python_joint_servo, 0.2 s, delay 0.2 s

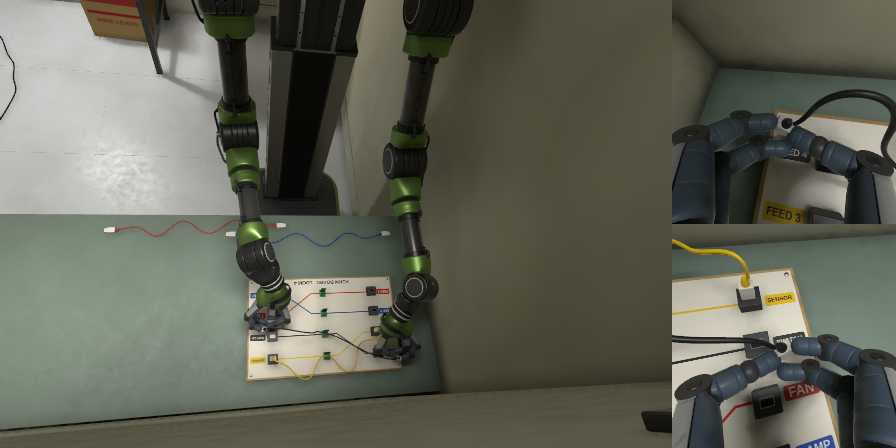R joints -8 8 82 29 -53 79, 655 -143 47, 60 -22 -77, -15 -98 16, 1, tips 0 -11 130, 12 14 131, -12 0 127. L joints 4 24 59 41 -52 56, 753 230 45, 65 20 -73, 9 -98 -18, 1, tips 0 12 130, 12 -14 131, -12 0 127. Torso joints 692. Base. Camera 844 -161 1162, -40 20 -89, 8 98 18
right.servo_j([-0.132, 0.141, 1.435, 0.503, -0.922, 1.379])
right.gripper.move(0.001)
right.move_thumb(0.000, -0.011, 0.130)
right.move_index(0.012, 0.014, 0.131)
right.move_middle(-0.012, 0.000, 0.127)
left.servo_j([0.065, 0.412, 1.025, 0.710, -0.908, 0.971])
left.gripper.move(0.001)
left.move_thumb(0.000, 0.012, 0.130)
left.move_index(0.012, -0.014, 0.131)
left.move_middle(-0.012, 0.000, 0.127)
torso.move(0.692)
base.move(0.000, 0.000, 0.000)

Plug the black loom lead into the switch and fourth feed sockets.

right.servo_j([-0.159, 0.118, 1.426, 0.557, -0.729, 1.433])
right.gripper.move(0.000)
right.move_thumb(0.000, -0.006, 0.128)
right.move_index(0.012, 0.001, 0.122)
left.servo_j([0.016, 0.333, 1.114, 0.778, -0.753, 1.075])
left.gripper.move(0.000)
left.move_thumb(0.000, 0.003, 0.124)
left.move_index(0.012, -0.004, 0.127)
